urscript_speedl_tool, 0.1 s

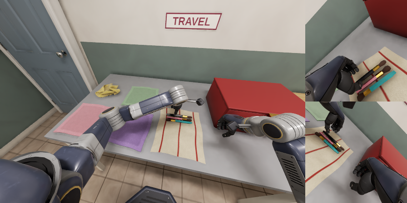R 344 447 269, 1 100 0, 3 0 100, 25, tips 15 27 125, 21 67 126, 4 66 126, -13 67 122, -28 68 109. L 146 473 430, 0 100 0, -25 0 -97, 31, tips 15 -24 124, 21 -69 125, 4 -69 125, -12 -69 122, -27 -71 109. Base. Head 12 43. Camera 1336, 0 68 73, 100 0 0

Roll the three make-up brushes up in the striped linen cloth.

speedl(in_tool([0.000, 0.000, 0.000, 0.00, 0.00, 0.00]), a=5) # right
rq_move(189) # right
set_thumb([0.000, 0.000, 0.000]) # right
set_index([0.000, 0.000, 0.000]) # right
set_middle([0.000, 0.000, 0.000]) # right
set_ring([0.000, 0.000, 0.000]) # right
set_little([0.000, 0.000, 0.000]) # right
speedl(in_tool([-0.151, -0.058, -0.012, 0.00, -0.01, 0.19]), a=5) # left
rq_move(174) # left
set_thumb([0.000, 0.000, 0.000]) # left
set_index([0.000, 0.000, 0.000]) # left
set_middle([0.000, 0.000, 0.000]) # left
set_ring([0.000, 0.000, 0.000]) # left
set_little([0.000, 0.000, 0.000]) # left
set_base([0.000, 0.000, 0.00])
set_head([0.00, 0.00])
